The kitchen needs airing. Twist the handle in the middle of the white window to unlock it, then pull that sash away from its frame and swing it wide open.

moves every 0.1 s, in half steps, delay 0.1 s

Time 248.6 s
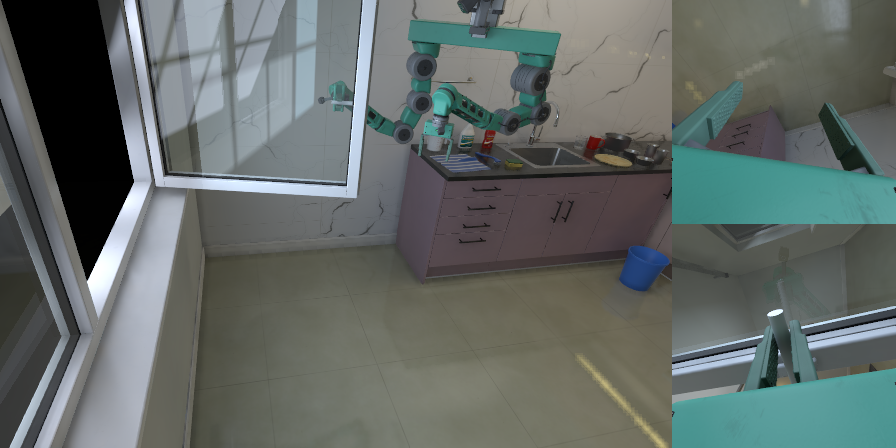C530 R511598671500500400500600500016e592643743 L613643652500600500408500539104e694609690

R482500499
hold
hold
R496496503500500500540
R499496506500500500540
R502496508500500500540
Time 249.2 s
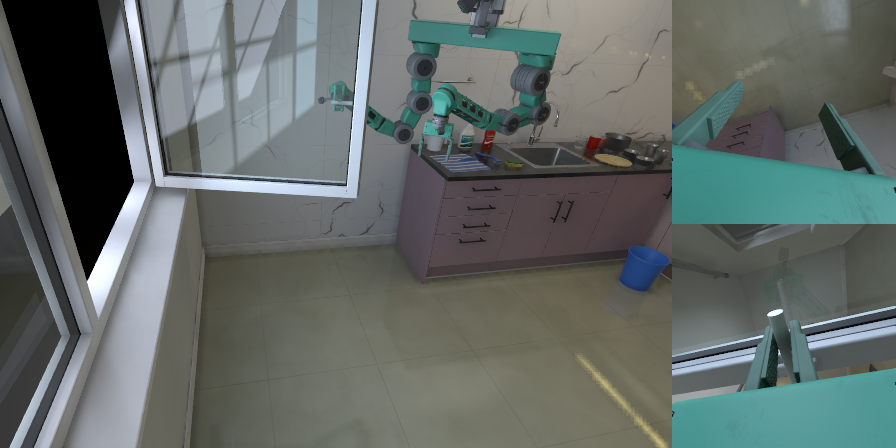C530 R511598671500500400500600500018e593644743 L613643652500600500408500539104e694609690

R504498509500500500540
R506506506500500500540
R505510507501500498540
R502506508500500500540
R501502510500500500540
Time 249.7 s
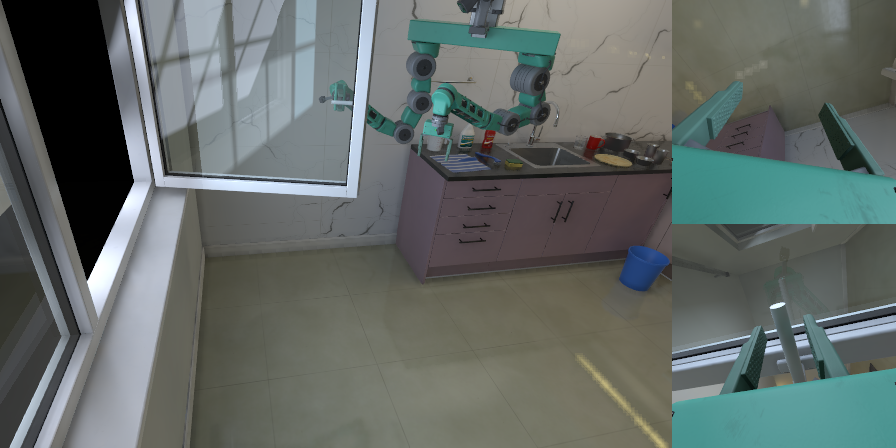C530 R512597673500499400500600499058e594644743 L613643652500600500408500539104e694609690

R500502516500500500540
R500502530501500498537
R499502556
R500500584
R499500606
